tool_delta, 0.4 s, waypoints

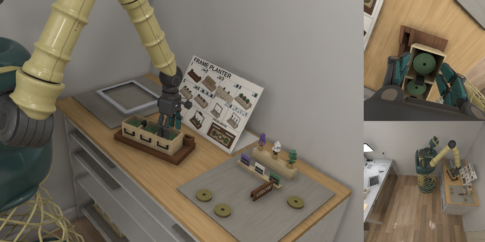R -16 799 1223, 0 100 1, -52 0 -86, 72. Base. Camera 915, 2 53 85, 100 -4 0

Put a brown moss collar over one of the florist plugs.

R499500484 B500500500
